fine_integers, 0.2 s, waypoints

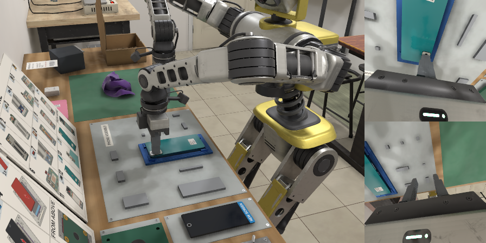R 332 -145 82, 0 0 -100, -9 -100 0, 40. L 434 60 32, 1 0 -100, 10 100 0, 0. Base. Camera 694 853 596, -34 -80 -50, -92 39 0
33179,-14501,8163,-31377,1405,-68,4000,43422,6016,3230,1527,31319,-31,0,0,0,0

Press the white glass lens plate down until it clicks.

33244,-14501,8122,-31383,1413,-49,4000,43347,5960,3027,1539,31357,-24,38,-2,-9,-3
